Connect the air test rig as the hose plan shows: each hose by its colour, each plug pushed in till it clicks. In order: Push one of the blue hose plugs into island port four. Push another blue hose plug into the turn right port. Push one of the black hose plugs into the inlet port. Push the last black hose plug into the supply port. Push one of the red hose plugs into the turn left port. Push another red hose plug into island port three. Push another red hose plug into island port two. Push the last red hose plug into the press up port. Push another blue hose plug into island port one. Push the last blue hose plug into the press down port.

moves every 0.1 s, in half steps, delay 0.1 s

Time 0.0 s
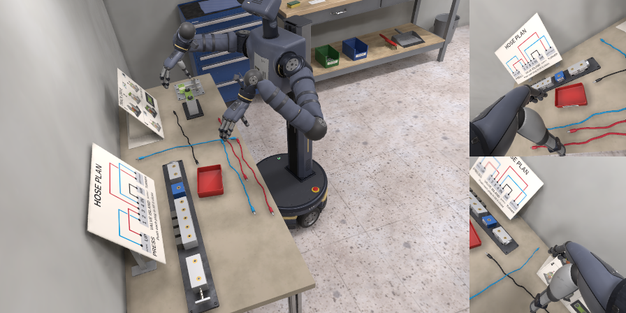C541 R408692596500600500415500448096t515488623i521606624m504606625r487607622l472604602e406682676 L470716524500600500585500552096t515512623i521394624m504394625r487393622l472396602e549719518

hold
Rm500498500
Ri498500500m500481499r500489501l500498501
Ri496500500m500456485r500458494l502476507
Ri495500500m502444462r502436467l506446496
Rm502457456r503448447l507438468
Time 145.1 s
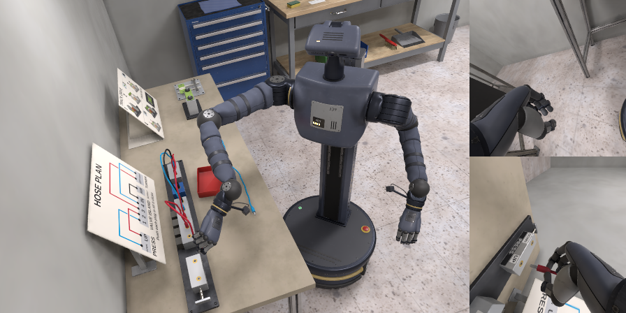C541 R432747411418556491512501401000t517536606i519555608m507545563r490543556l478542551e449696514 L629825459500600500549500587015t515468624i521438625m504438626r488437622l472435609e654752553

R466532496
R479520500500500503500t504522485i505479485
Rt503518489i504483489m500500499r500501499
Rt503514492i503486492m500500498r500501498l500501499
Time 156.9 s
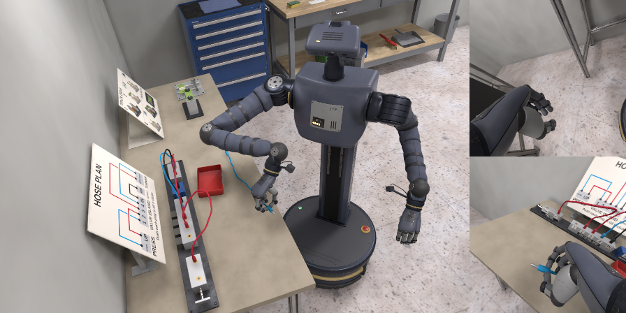C541 R499761454515595473413499450000t518535606i520557608m507544565r491540558l479540553e445719527 L629825459500600500549500587015t515468624i521438625m504438626r488437622l472435609e654752553

R575488428506478503500t501511494i501489493r499501499l500501499e553488416
R577490427507478505500t502513492i502487491m500501499e557488420
R575488425505478506500t501511494i500489493m500501499r499501499l500501499e561488425
R575488425504480504500t502513493i501487492r500502499e564486431
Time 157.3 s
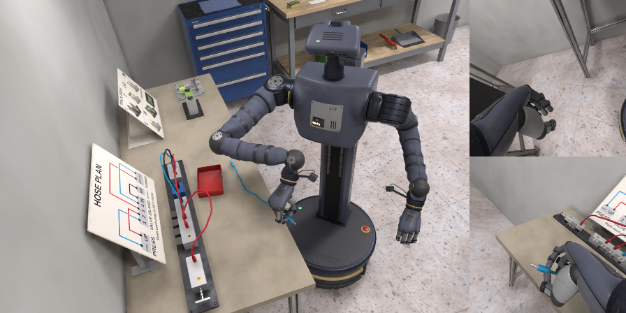C541 R517758436516597481424500435000t518535605i518556607m507545563r490541557l478541551e460716504 L629825459500600500549500587015t515468624i521438625m504438626r488437622l472435609e654752553

R570488425504480504500t502515491i503485490e564484439
R557486420504478504500t502518490i504483489e560480447
R514488435504478504500t503520488i504481486e527480476
R452492468503478506500t503522486i504479484e474484516
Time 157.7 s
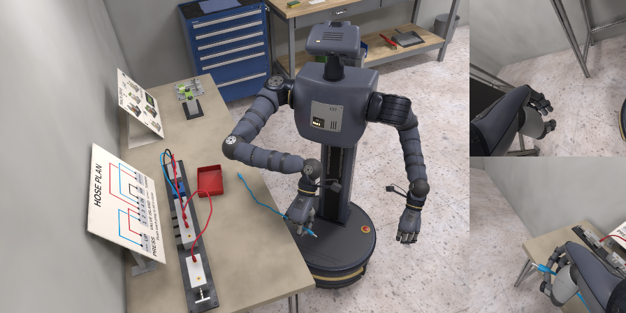C541 R528756422515598487433500425001t518535605i519556608m507545562r490543556l478542551e470713494 L629825459500600500549500587015t515468624i521438625m504438626r488437622l472435609e654752553

R404494496503478506500i505480485e436488548
R388496511503480506500e425486560
R393496514508482512500t502518490i504482488
R403496513513488523500t501514492i503485490
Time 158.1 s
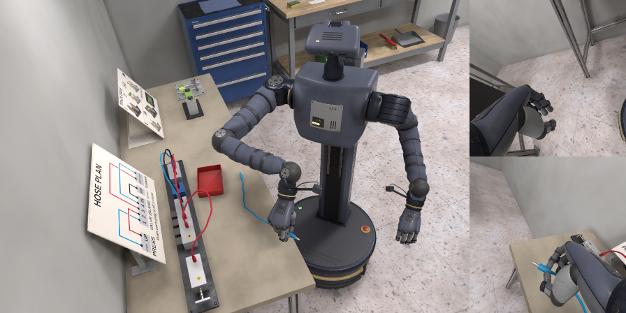C541 R509755421511599492445500416000t518536605i519556607m507545562r490543556l478542551e461710501 L629825459500600500549500587015t515468624i521438625m504438626r488437622l472435609e654752553

R412496510518494532500t501510495i502489493m500500499r499501499l500500499
R416498512520496533500t502512493i503487491
R413498512520496533500t501509496i501490494e493466504
R413496512518496535500
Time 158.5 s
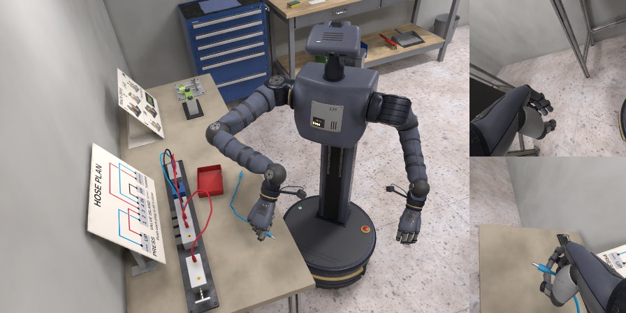C541 R489754424490599506450500413001t518535605i519556607m507545562r489543555l478542550e456705506 L629825459500600500549500587015t515468624i521438625m504438626r488437622l472435609e654752553

R415496510518496535500m500500501
R417498511517494533500t501511494i502489493l500500501
R416496512517494533500t501510495i502490494r500500501
R416498512517496533500
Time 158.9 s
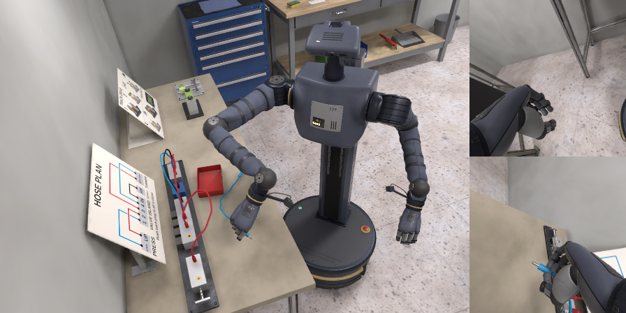C541 R470754427465592518454500411001t518535606i519556607m507545562r489544555l478542550e454699508 L629825459500600500549500587015t515468624i521438625m504438626r488437622l472435609e654752553

R415498510517496536500l501500500e496484504
R415498510517494536500e497484503
R416498512515494535500e494484508
R416498512515496535500
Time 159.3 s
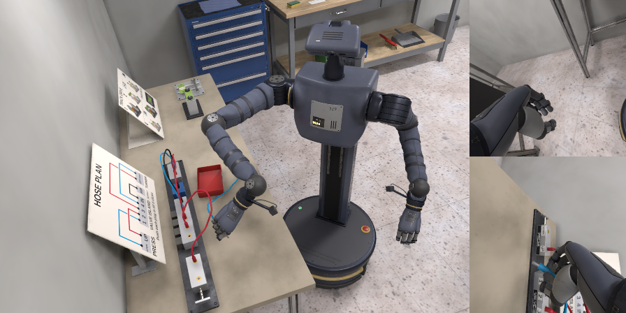C541 R450753430442577527457500410001t518535606i519556607m507545562r490543556l478542551e453696509 L629825459500600500549500587015t515468624i521438625m504438626r488437622l472435609e654751553

R416498512515496535500
R417500513515494535500
R420504516514494533500
R424506518513494532500
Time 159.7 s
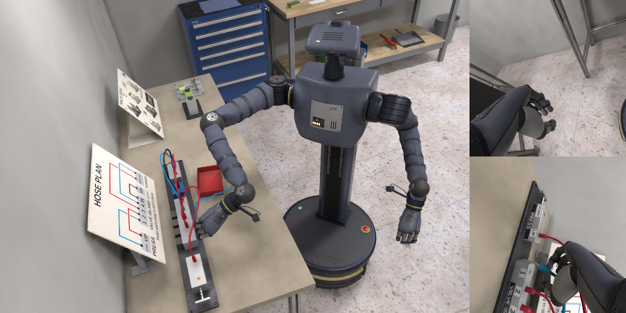C541 R430752434422554533461500408001t519535606i519556607m507545562r490543556l478542551e451696511 L629825459500600500549500587015t515468624i521438625m504438626r488437622l472435609e654752553

R437508517509496524500e494500508
R453508516505498514500
R470504511
R484502506
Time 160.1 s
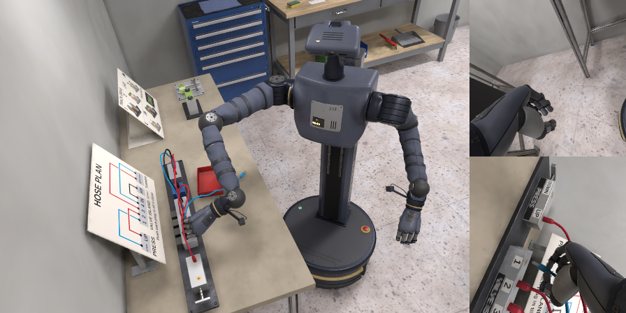C541 R419752437416542534462500407001t519535606i519556608m507545562r490543556l478542551e450696513 L629825459500600500549500587015t515468624i521438625m504438626r488437622l472435609e654751553

hold
hold
hold
hold
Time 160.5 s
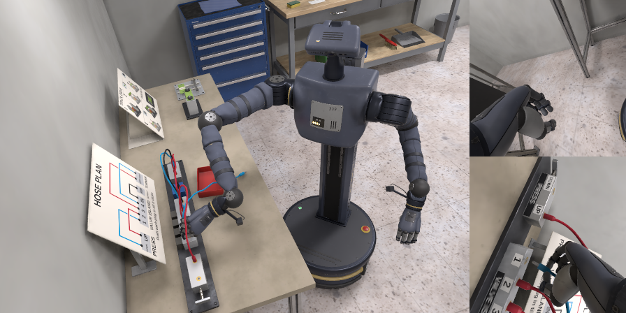C541 R418753437416542534463500407001t519535606i519556608m507545562r490543556l478542551e449696514 L629825459500600500549500587015t515468624i521438625m504438626r488437622l472435609e654752553

hold
hold
R500500500
R500502500
R501510504
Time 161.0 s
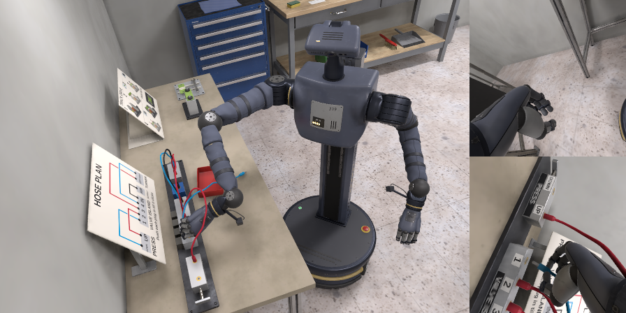C541 R418753437416542534463500407001t519535606i519556608m507545562r490543556l478542551e449696514 L629825459500600500549500587015t515468624i521438625m504438626r488437622l472435609e654752553

R503516506
R503518503
R503516500
R502510496499500496500
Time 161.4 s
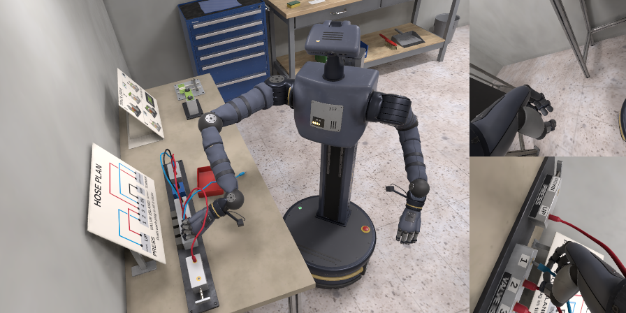C541 R418756438416542534462500407001t519535606i519556608m507545562r490543556l478542551e449698514 L629825459500600500549500587015t515468624i521438625m504438626r488437622l472435609e654752553

R503504494498500491500
R503502494498500489500
R505504493496500490500
R503502494496500493500
